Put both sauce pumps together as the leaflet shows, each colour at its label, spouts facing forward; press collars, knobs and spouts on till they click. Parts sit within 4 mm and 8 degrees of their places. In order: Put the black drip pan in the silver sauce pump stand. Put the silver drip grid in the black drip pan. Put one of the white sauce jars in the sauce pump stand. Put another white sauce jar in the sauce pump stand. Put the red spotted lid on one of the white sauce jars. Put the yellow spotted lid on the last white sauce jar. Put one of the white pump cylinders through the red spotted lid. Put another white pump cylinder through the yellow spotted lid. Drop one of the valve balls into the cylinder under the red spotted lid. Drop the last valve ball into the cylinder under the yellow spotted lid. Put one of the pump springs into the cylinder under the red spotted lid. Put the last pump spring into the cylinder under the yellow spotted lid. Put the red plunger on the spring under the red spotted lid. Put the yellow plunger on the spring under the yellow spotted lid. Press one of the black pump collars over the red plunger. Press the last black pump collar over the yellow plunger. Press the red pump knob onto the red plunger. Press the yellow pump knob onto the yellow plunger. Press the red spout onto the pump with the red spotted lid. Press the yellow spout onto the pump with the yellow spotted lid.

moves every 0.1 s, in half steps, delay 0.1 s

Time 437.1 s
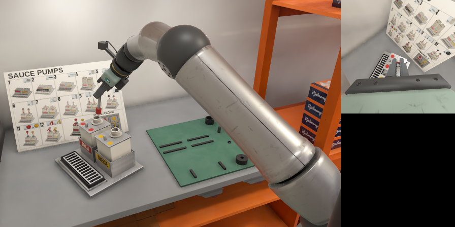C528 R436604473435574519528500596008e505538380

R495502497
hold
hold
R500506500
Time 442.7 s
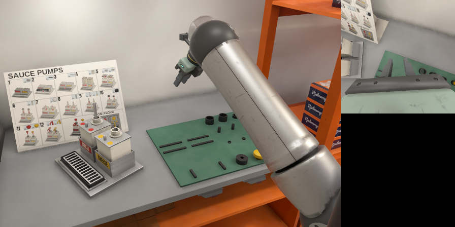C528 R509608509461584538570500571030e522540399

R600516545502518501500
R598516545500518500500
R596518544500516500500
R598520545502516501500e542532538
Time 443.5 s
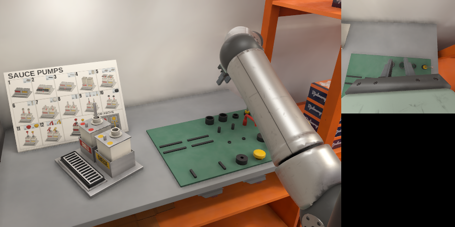C528 R554616529472583548586500550030e541552416

R594536542502514501500e561550535
R587542538502512501500e564554532
R578546535502510501500e561558527
R557540526502508501500
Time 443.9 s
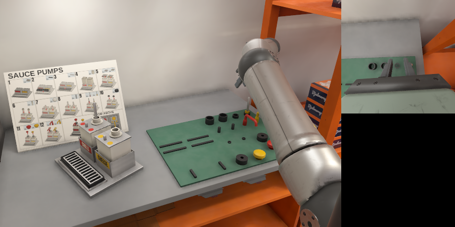C528 R574624538477582552591500541030e555563424

R535532516
R512518507
hold
R500498500
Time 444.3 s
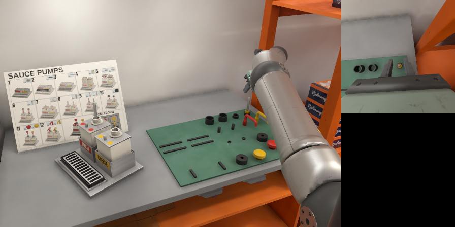C528 R583631542478582553593500537030e563571428

hold
R500500500
R498506499
R500512500
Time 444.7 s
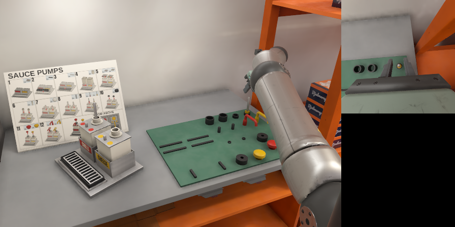C528 R583631542479582553593500537030e563571428

R501524498
R501534498
R500538500
R500536500
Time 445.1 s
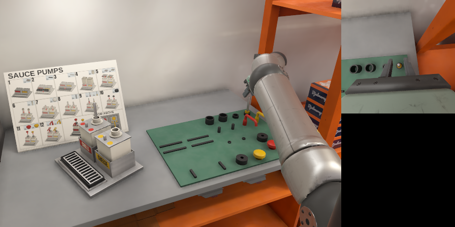C528 R583637542478582553593500537030e563573428

R500528500
R500520500
hold
R500504500
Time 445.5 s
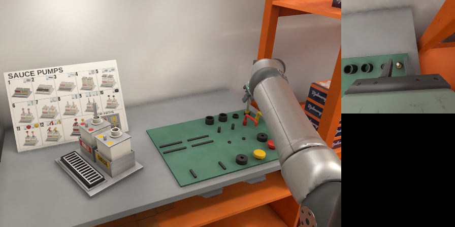C528 R583643542479582553593500537030e563576429

R500500500500500500470
hold
hold
hold
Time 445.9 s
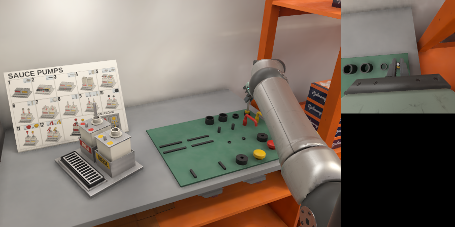C528 R583643542479582553593500537009e563576429

hold
hold
R500486500
R499468498
R488442491500498500500
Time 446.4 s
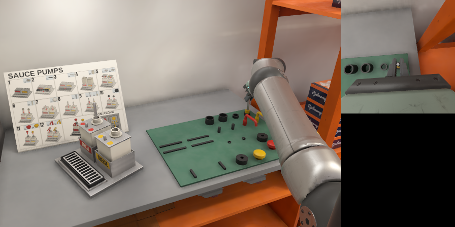C528 R583641542478582553593500537008e563575428

R475422485502494501500e471448484
R456420472502490501500
R440430459502486501500
R429438450502484501500
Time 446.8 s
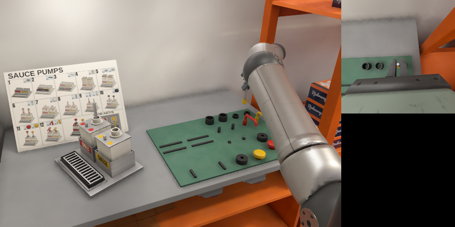C528 R576625537475581553590500543008e557564425

R421450446501484502500
R417460445503482503500e448438455
R417464445503482503500
R414468442501480502500
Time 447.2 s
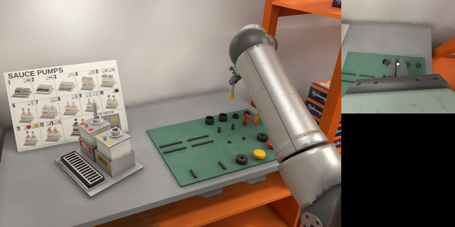C528 R558614525467579552584500554008e545548415

R414472442501480502500
R414476442502482501500e464454449
R413478439501482502500e466458449
R411482439503480503500e472462449
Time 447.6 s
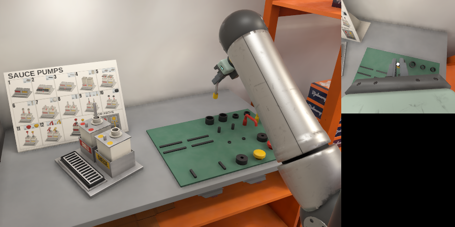C528 R539608512459577548575500566008e537536404

R413484439503480503500e478464451
R413484439501482502500e480466451
R413486439501482502500e481470454
R411488439501480504500e485474455
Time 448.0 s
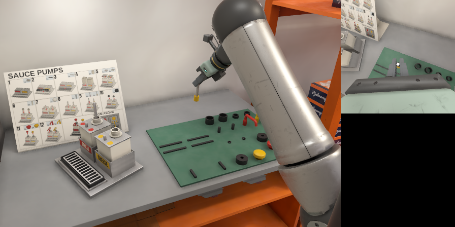C528 R519604498450575543565499576008e531527392

R411490439501480504500e487476457
R413490439503482503500e489476458
R413492439503482503500e490480460
R411494437501482504500e489484464
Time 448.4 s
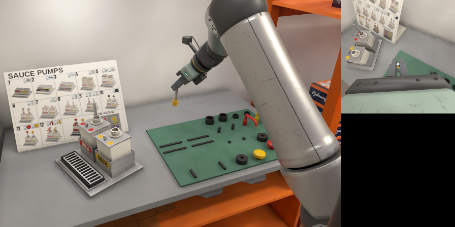C528 R499602484442573537553499584008e528521382

R413496437501482504500e488486466
R413498439501482504500
R413500437501482504500
R413500437501484502500
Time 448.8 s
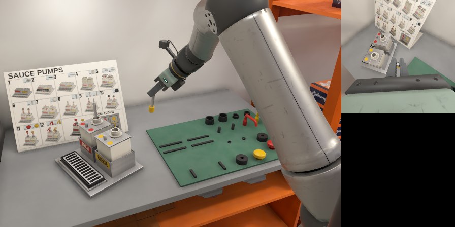C528 R480601470436571529541500591008e526518374

R413502437501484502500
R417508440501484504500e479502478
R425512449501488504500
R444512460499492502500
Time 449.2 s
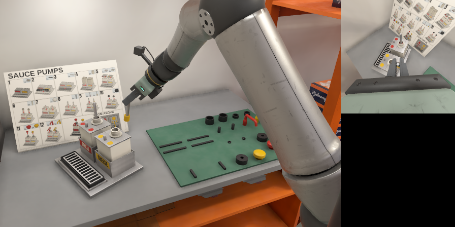C528 R461602457431569522530500595008e522517368

R467508477
R484504490
hold
hold
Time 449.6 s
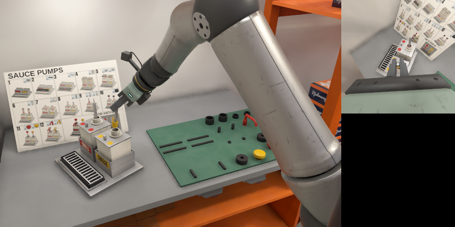C528 R454604452430569520528500596008e520518366

hold
R502506501
R502512501
R499514502
R498512501501500498500
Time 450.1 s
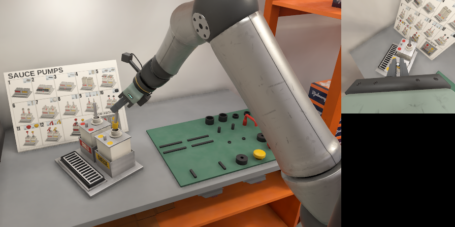C528 R454605452430569520528500596008e520518367

R498508501500500494500
R496506501497500489500
R491506502496500482500
R489506503495500480500
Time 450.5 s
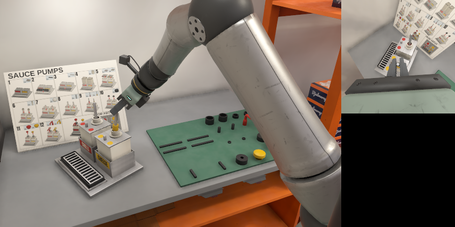C528 R454607452433572519528500596008e518520367

R489506503494502482500
R491508502496500484500
R495516503498500491500
R498524501499500498500
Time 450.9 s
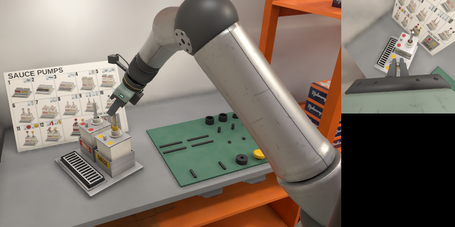C528 R451609453444581517528500596008e512523366

R500524500
R500522500
R500514500
hold
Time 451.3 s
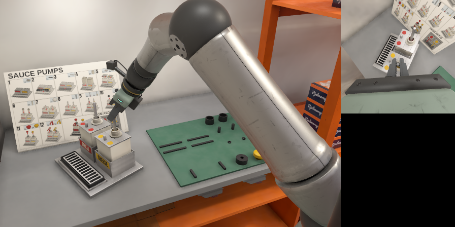C528 R451614453445582516528500596008e511525368

hold
R502500501501500498512
hold
hold
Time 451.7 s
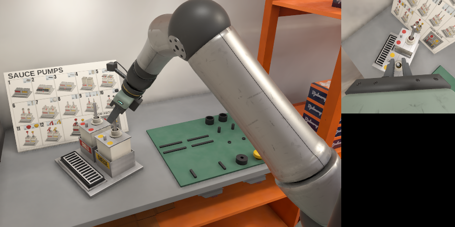C528 R451615453445582516528499596020e510525368

hold
R500498500
R498484499
R500468500
R502458499
R511456499
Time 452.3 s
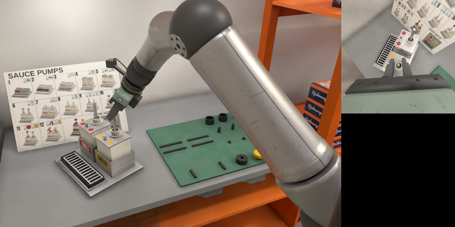C528 R451611453446582516528499596020e511524367

R537468502498496499500e520484495
R568486502498492499539e528482503
R589498501499488498500
R603506501499486498500
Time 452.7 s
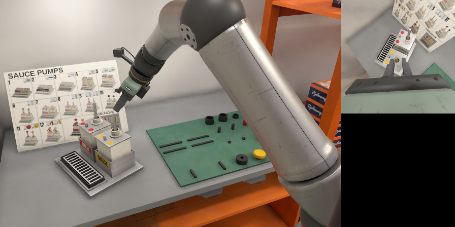C528 R459605453445582514525500597020e516520365

R607514502499486498500
R607518504499488498500
R605520501499488496500
R603522501501488496500e525496521
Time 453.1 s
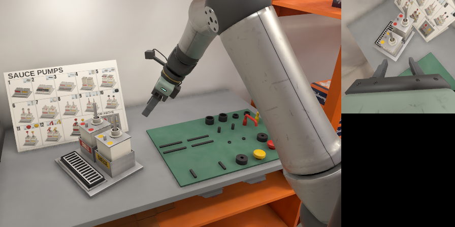C528 R483607454446583508515500599059e526516369

R605528501501488498500e520502526
R605532503499488498500
R603534503499488496500
R601536500499488496500
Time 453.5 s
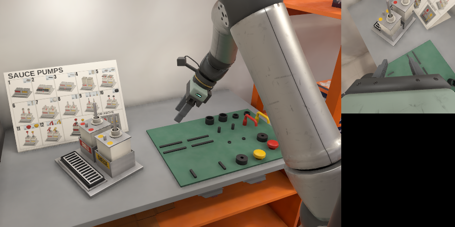C528 R507613454447584503506500600059e532516375

R601540500499488498500
R598544504499490498500
R595550502501490498500
R593554502501490498500e517532554
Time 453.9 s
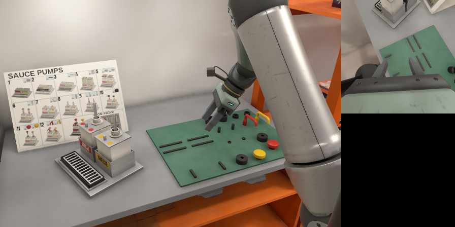C528 R529622454448586498497500600059e537519385

R590560503501492498500
R584568502499494498500
R574574501499494498500
R560572501501496498500
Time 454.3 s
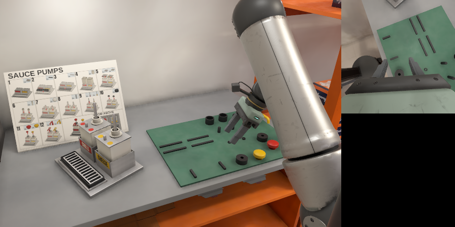C528 R549635455449586495490500600059e542527398

R541558501
R522536502
R508518500
hold
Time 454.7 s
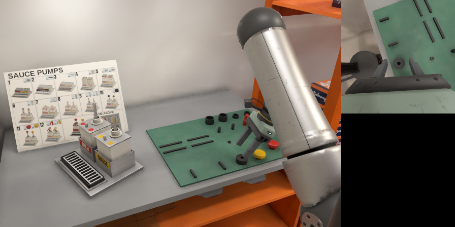C528 R559648455450586494488500599059e547535407

hold
hold
R498508501
R498518501
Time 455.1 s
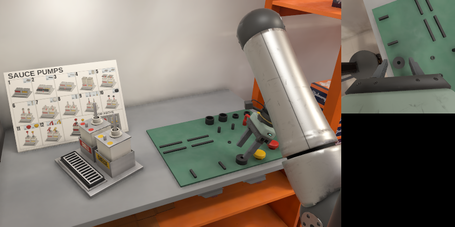C528 R559649455450586494488500599059e547536408

R500528500e494520513
R500534500
R498530499
R500520500
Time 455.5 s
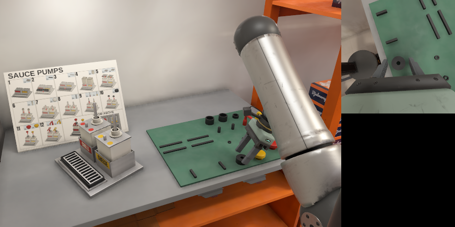C528 R559656455450586494488500599059e546540410

R500510500
R500504500
hold
R500500500500498500469
hold
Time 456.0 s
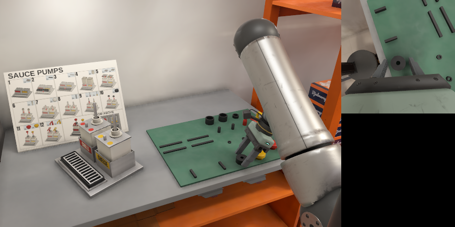C528 R559657455450586494489500599059e547541412

hold
hold
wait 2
R500484500
R500464500
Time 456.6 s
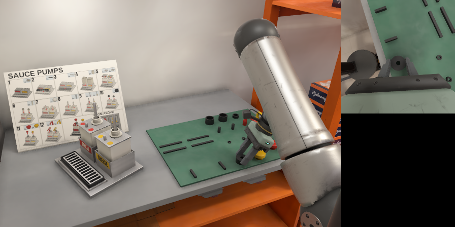C528 R559657455450586494488500599040e547542412

R498436499
R489412501500502500500
R470404504500504500500e481446447
R448410507500504500500
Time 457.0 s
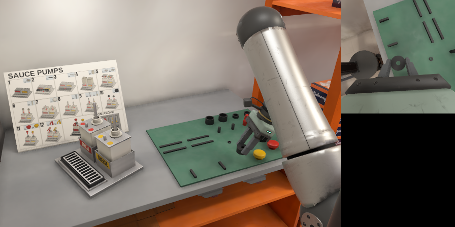C528 R558644455450587494488500599040e546533405

R429424510500506500500
R418436511500508500500
R407446515500510500500
R401452515499510502500
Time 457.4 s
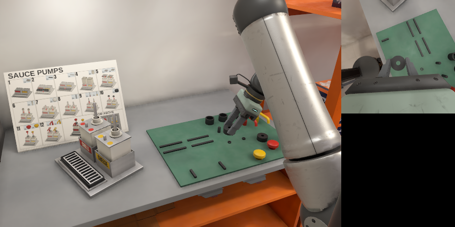C528 R543626457450587497493500600040e540523392

R401460513499510502500e466490464
R399464514500510500500
R396470516500510500500
R396472516500510500500
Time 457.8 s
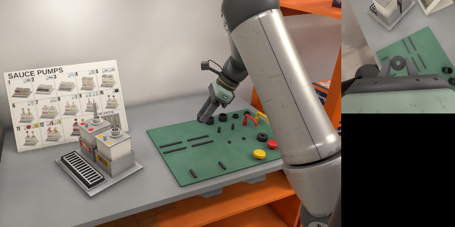C528 R521617460450587500501500600040e533520384

R394474515500510500500
R394478515502510501500
R394482515501510502500e459514485
R394482515501510502500e456520488
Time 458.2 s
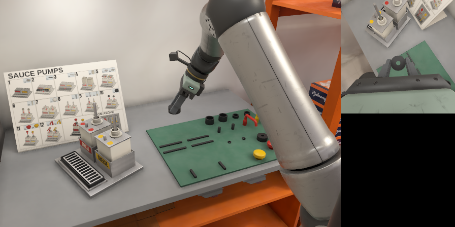C528 R497611464451587504509500600040e526521380

R393484515500510500500
R394484515500510500500
R393486515502510501500
R393488515502510501500
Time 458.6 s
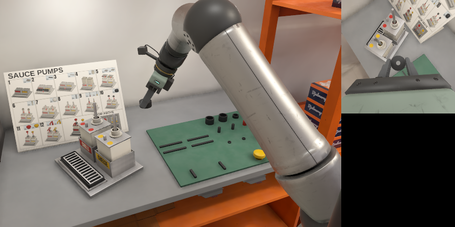C528 R473607467451587508517501599040e516527378

R394490515499508502500
R394492515499508502500
R399494514502508501500e458554511
R406494512502508501500
